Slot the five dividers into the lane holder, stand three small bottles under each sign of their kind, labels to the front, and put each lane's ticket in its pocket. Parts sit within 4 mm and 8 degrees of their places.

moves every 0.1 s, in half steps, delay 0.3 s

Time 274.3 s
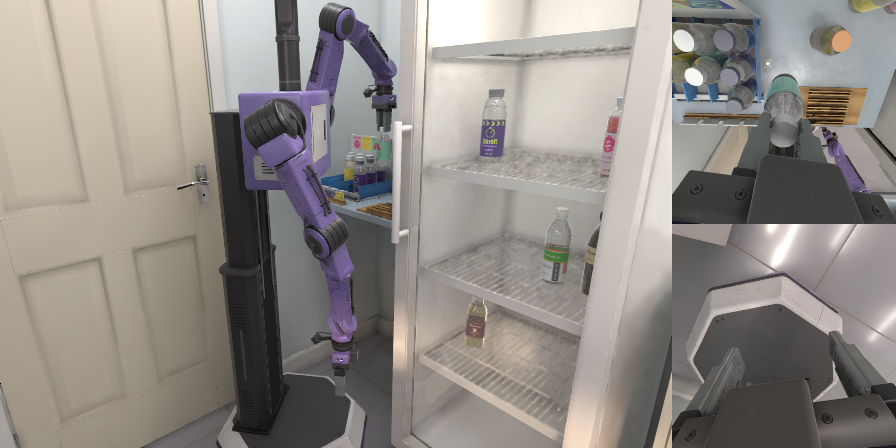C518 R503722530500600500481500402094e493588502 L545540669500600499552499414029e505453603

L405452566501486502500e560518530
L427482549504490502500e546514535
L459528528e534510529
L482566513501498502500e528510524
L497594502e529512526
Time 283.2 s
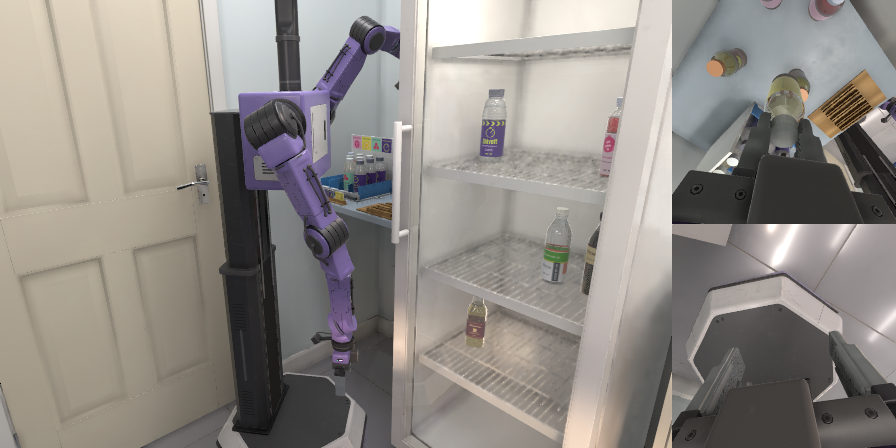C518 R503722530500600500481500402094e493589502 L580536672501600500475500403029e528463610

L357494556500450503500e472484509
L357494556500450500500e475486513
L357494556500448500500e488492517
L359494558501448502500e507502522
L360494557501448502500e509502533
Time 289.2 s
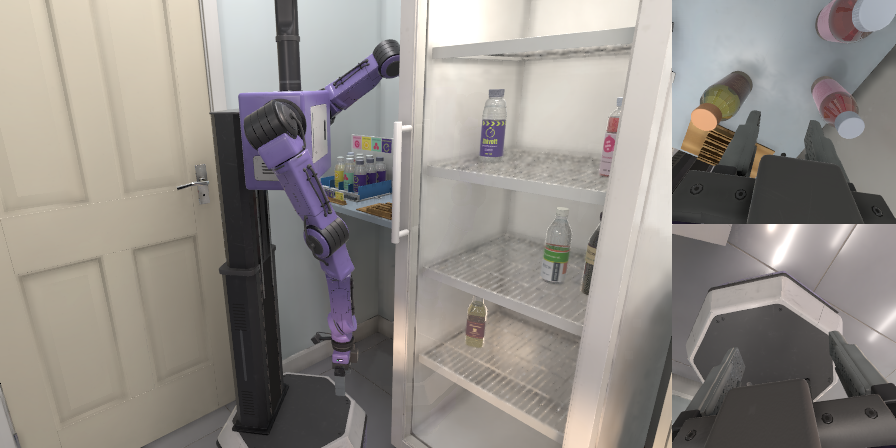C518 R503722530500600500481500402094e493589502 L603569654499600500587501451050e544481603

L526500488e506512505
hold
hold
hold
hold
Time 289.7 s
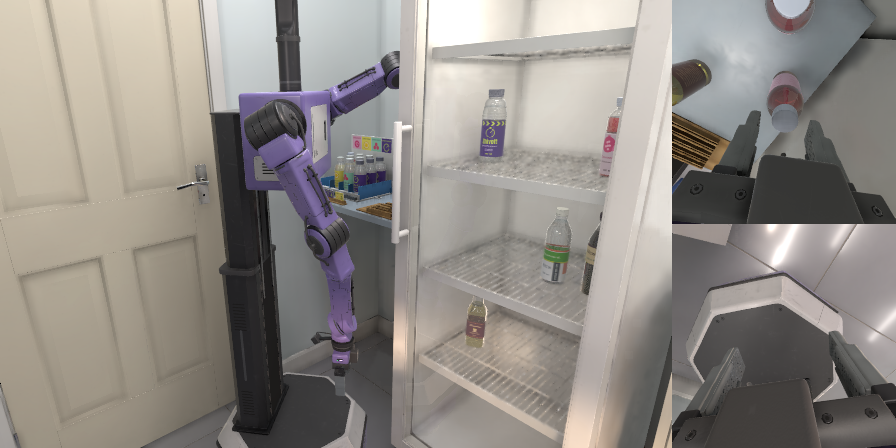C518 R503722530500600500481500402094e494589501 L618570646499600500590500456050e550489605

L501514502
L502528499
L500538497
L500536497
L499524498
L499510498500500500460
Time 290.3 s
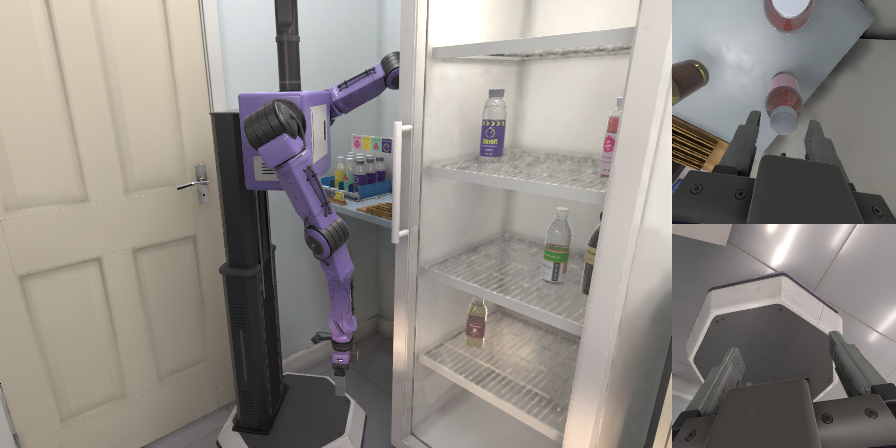C518 R503722530500600500481500402094e494589501 L618572646500600499590500456050e550490605

L500502500502500499460
L500498500502500499464
hold
L500496500
L500474500
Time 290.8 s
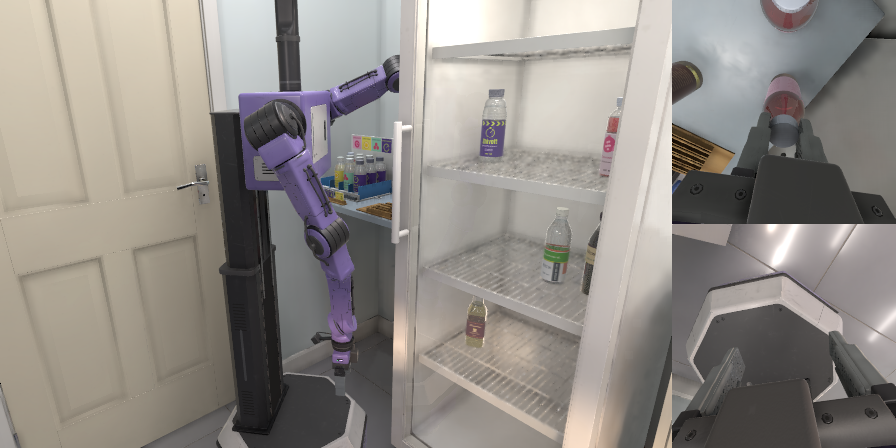C518 R503722530500600500481500402094e494589501 L618577646500600500590500456030e551492605

L500446500500500500500
L500404500
L497372500e475452503
L497354500e472450506
L497358500
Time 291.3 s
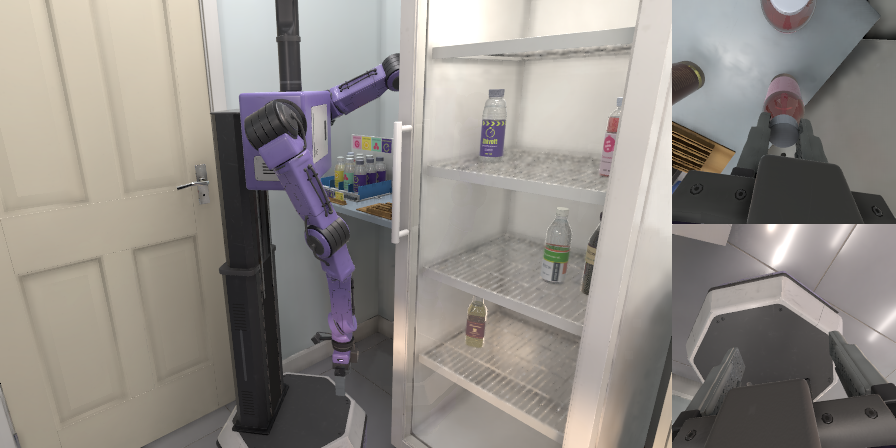C518 R503722530500600500481500402094e494589501 L618573646500600500590500456030e550490605

L490384507500502500500
L476416518500504500500
L443450540500510500500
L409472562500516500500e457454489
L384484579500520500500e453454490
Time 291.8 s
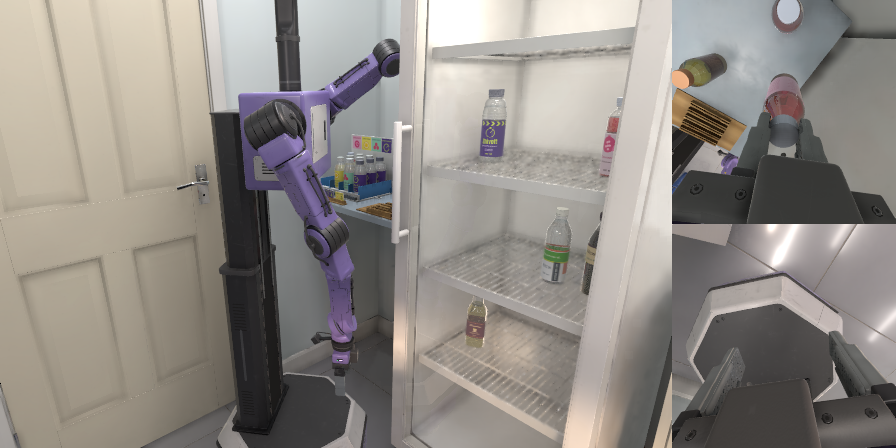C518 R503722530500600500481500402094e494589501 L618546646500600500590500456030e544479607

L375488583500522500500
L373492584501522502500
L375494583501522502500
L376494585501522502500e462466519
L376494585501522502500e465470523
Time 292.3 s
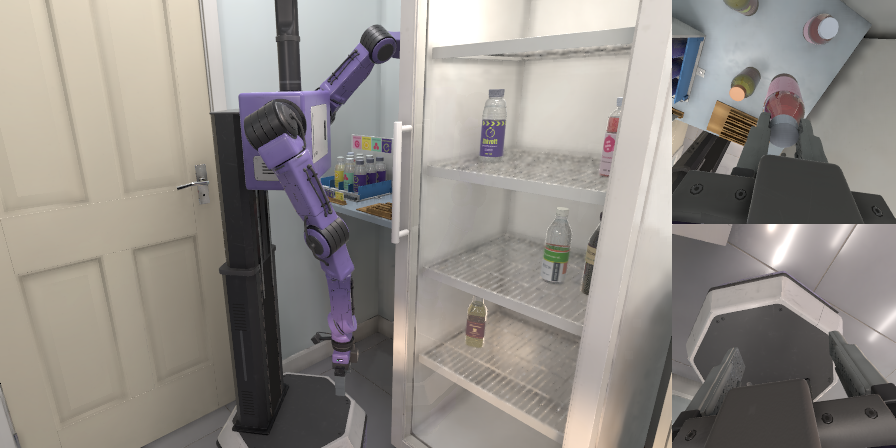C518 R503722530500600500481500402094e494589501 L598537660501600500583499445030e534469606

L373492584501522502500e465472531
L373492584501522502500e463474537
L373492584500522500500e463476545
L374494586500522500500e475484543
L374494586501522502500e486492545
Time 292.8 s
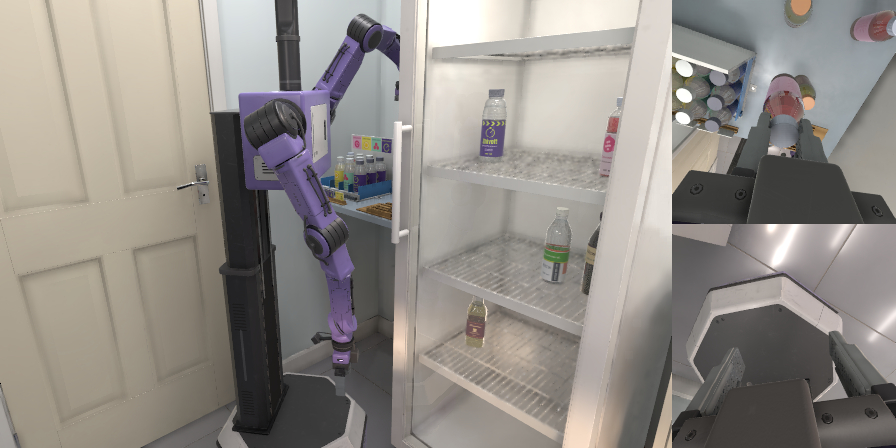C518 R503722530500600500481500402094e493588502 L569535680500600500572500431030e524460611

L374494586501522502500e499502546
L374492586501522502500e502504553
L374492586501522502500e503506560
L374492586501522502500e503510568
L378496583501522502500e506518572
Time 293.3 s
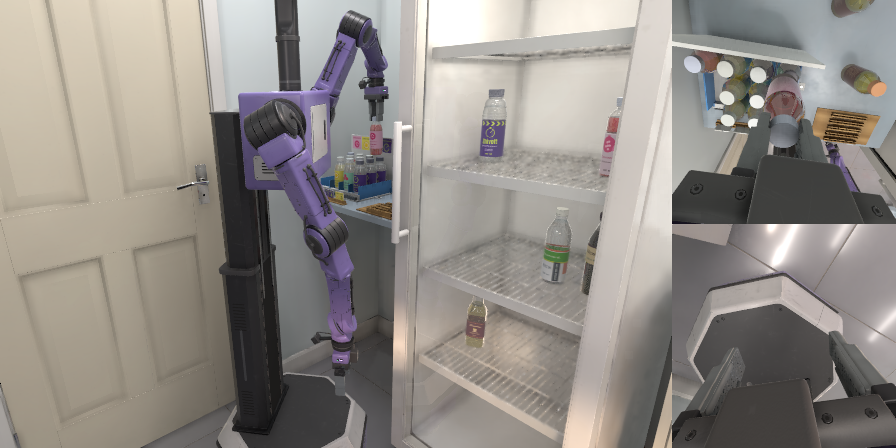C518 R503722530500600500481500402094e493589502 L543534697501600500561499420030e519457621

L392506576501518502500e506522572
L413520560501514502500e499520566
L446546538501510502500e501518549
L475572516
L495590504
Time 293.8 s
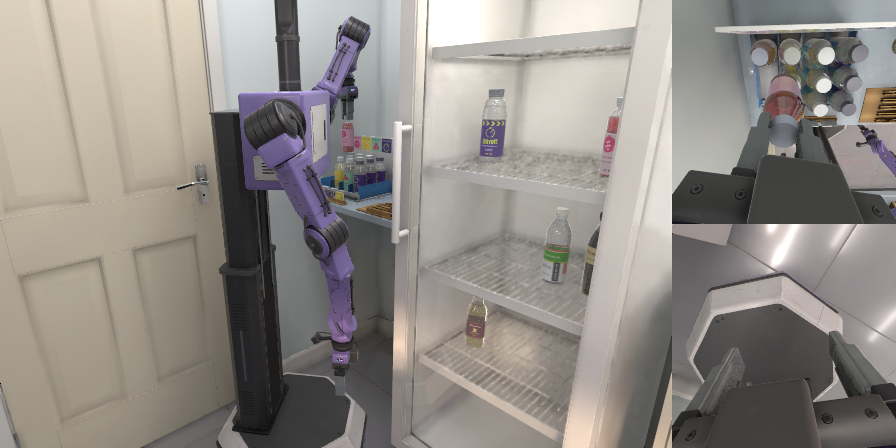C518 R503722530500600500481500402094e493589502 L515534716501600499546499411030e519460637

L502594499
L502582499
L500566500
L499536498
L499514498
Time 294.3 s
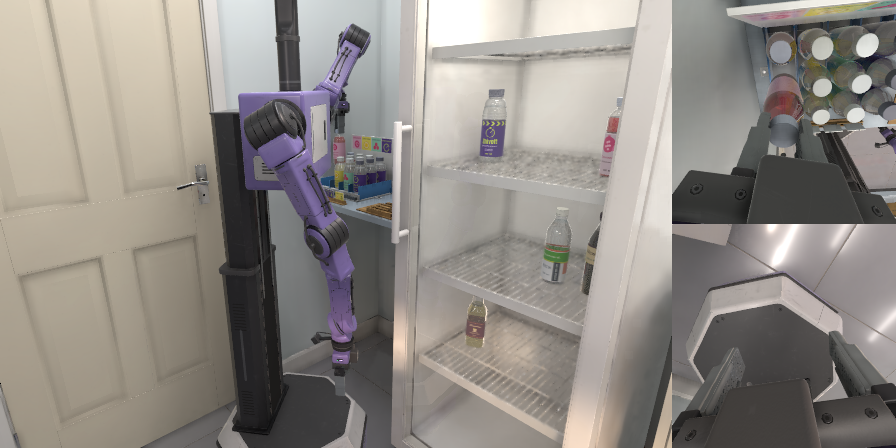C518 R503722530500600500481500402094e494589501 L506548723500600499541499409030e520464647

hold
hold
hold
hold
hold
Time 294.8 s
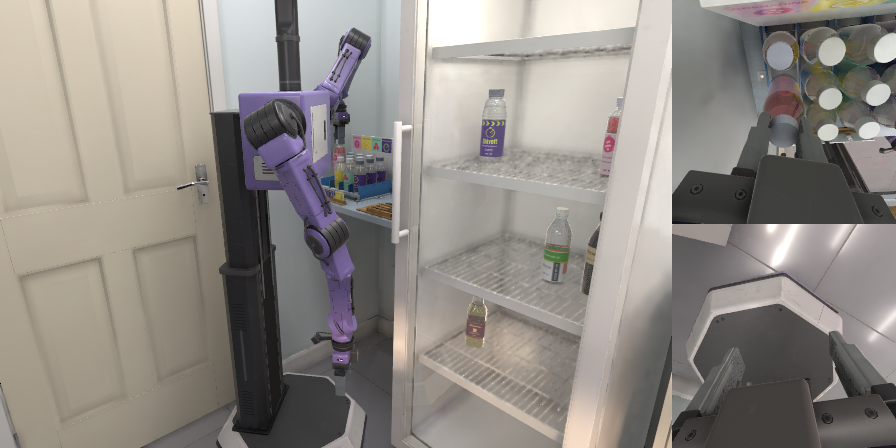C518 R503722530500600500481500402094e494589501 L506560723500600499541499409030e521466650

L499496498
Le508502497
hold
hold
hold
L504500502500498500500
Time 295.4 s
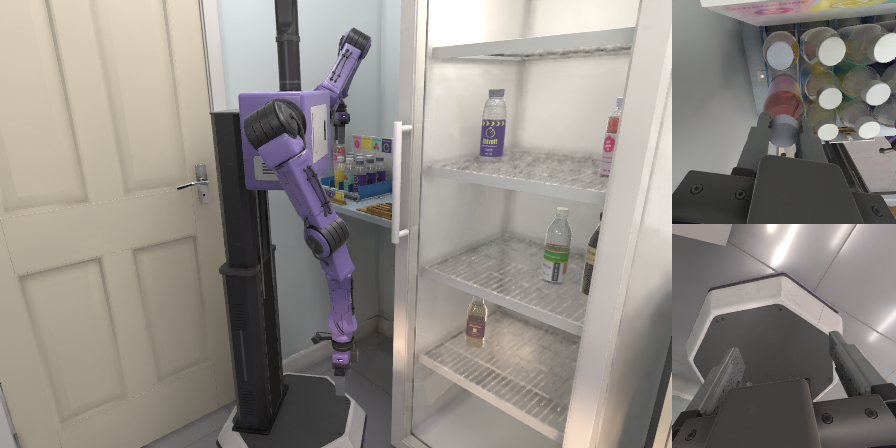C518 R503722530500600500481500402094e494589502 L506559723500600499541499409030e521466650

L505506504500496500500
L508518504
L505532504
L505546504
L504554502
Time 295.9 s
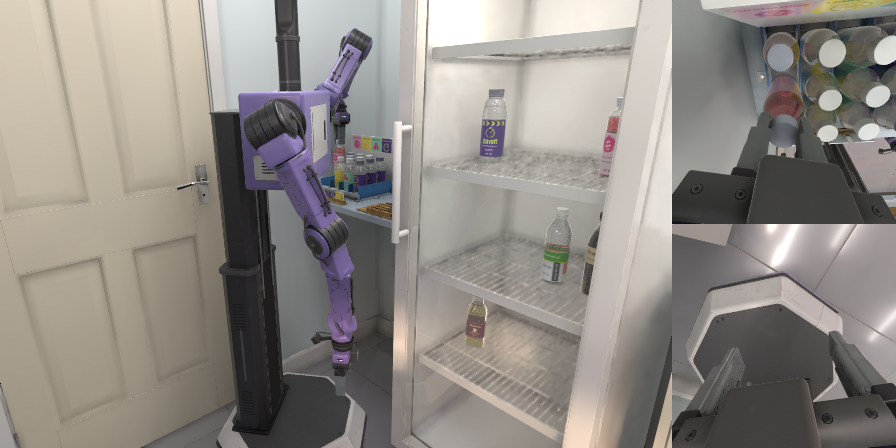C518 R503722530500600500481500402094e493589502 L506560723500600499542499409030e522467650

L503552500
L502544499
L499530498
L499518498
L499508498
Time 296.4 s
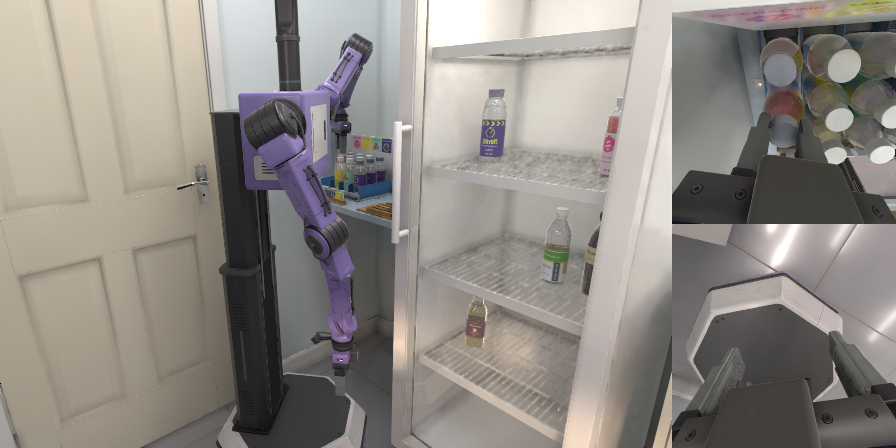C518 R503722530500600500481500402094e493589502 L507571724500600499542499409030e522470655

hold
hold
hold
L500500500500500500514
hold
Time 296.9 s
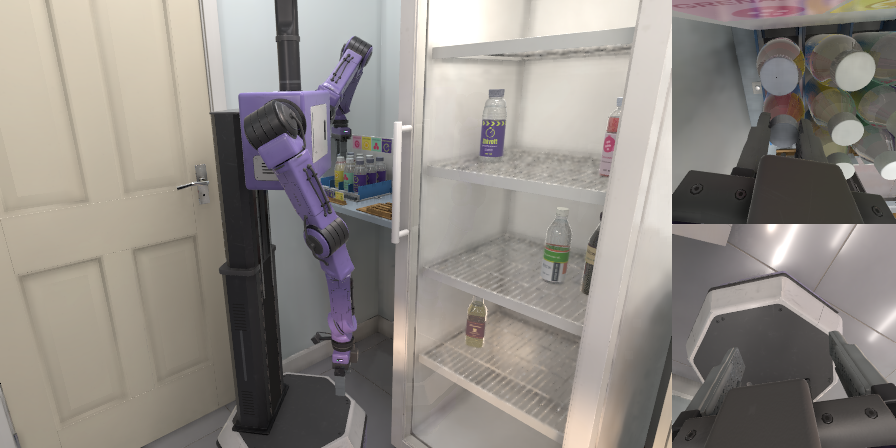C518 R503722530500600500481500402094e493589502 L507575724500600499542499409030e522472657

hold
hold
L500486497500500500506
L502462496e506490481
L521448482500492500500
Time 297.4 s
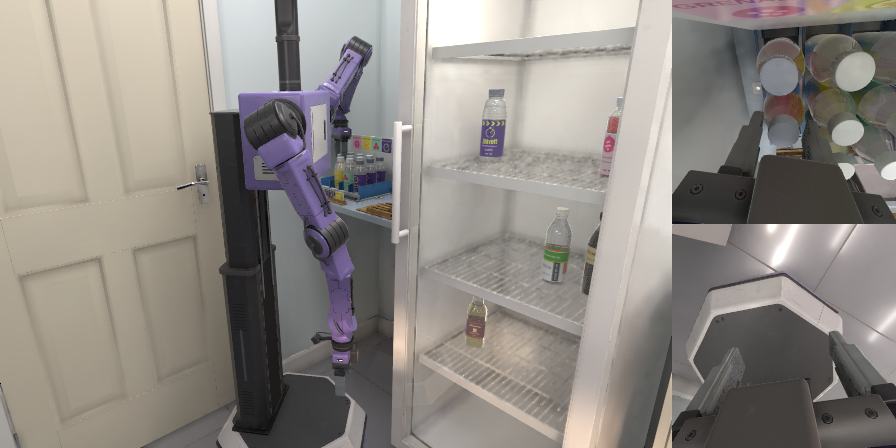C518 R503722530500600500481500402094e493589502 L507576724500600499542499409044e522472658

L557450455500482500500
L592466429500470500500
L613484414500464500500e548492404
L621498405500460500500e550502400
L624506403499458498500e546508401
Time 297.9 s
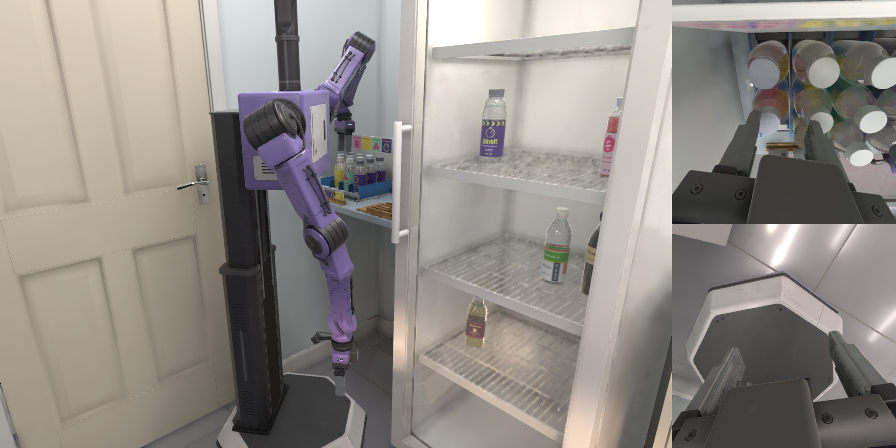C518 R503722530500600500481500402094e493589502 L513567719500600500549500413050e525469651

L624506403499458498500e538512404
L626506404499458498500e530516410
L630504411499458498500e526520418
L636504419499458498500e525526434
L644504433499458498500e527532453
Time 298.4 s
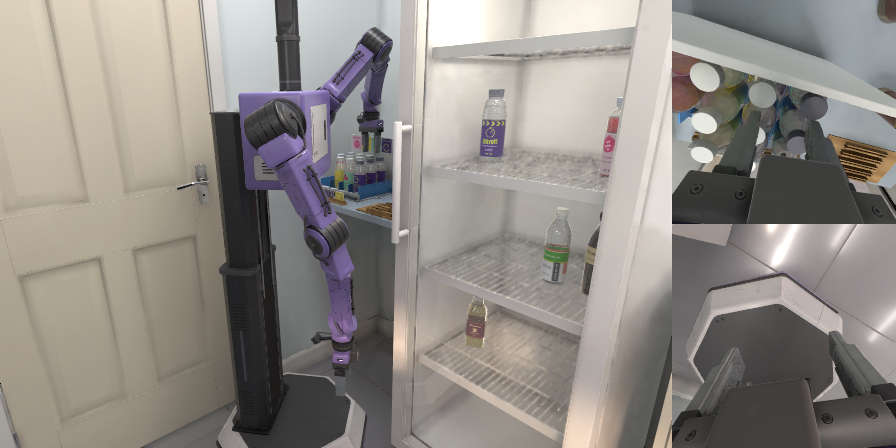C518 R503722530500600500481500402094e493588502 L538567700500600500572500430050e535469628

L649506446497458500500e531540472
L655506460499458498500e536546491
L657506470499458498500e539550509
L659506476499458498500e539554526
L659504479499458498500e540562537
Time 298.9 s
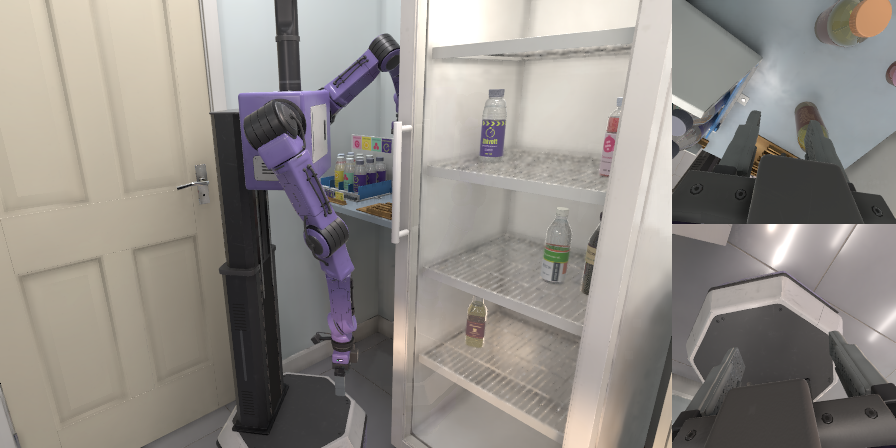C518 R503722530500600500481500402094e493589502 L573568682499600500592501461050e542476613

L656504481500458497500e539568549
L653504481500458497500e537580560
L634504483500464497500
L605504487500472497500
L564502492500482497500
